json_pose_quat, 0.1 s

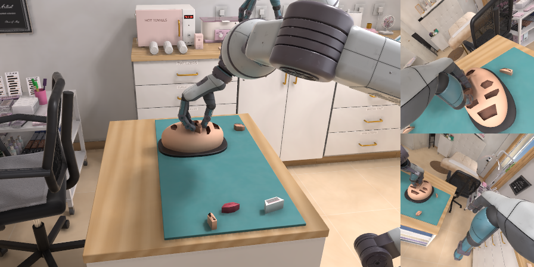R 515 -587 1157, 0 0 -100, 100 0 0, 119, tips 21 -14 152, 30 130 154, 6 130 155. L 755 -214 901, -1 0 -100, -99 -16 1, 17, tips 21 -38 152, 30 -76 155, 6 -77 154. Base. Camera 733 819 1371, 1 -90 -44, -100 -1 0
{"right": {"position": [0.515, -0.587, 1.157], "rotation": [0.000, 0.707, 0.707, 0.000], "gripper": 0.119, "thumb": [0.021, -0.014, 0.152], "index": [0.030, 0.130, 0.154], "middle": [0.006, 0.130, 0.155]}, "left": {"position": [0.755, -0.214, 0.901], "rotation": [0.003, 0.763, -0.646, -0.001], "gripper": 0.017, "thumb": [0.021, -0.038, 0.152], "index": [0.030, -0.076, 0.155], "middle": [0.006, -0.077, 0.154]}, "base": [0.000, 0.000, 0.000]}

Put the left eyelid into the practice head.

{"left": {"position": [0.755, -0.215, 0.901], "rotation": [0.004, 0.763, -0.647, -0.001], "gripper": 0.019, "thumb": [0.021, -0.037, 0.152]}}
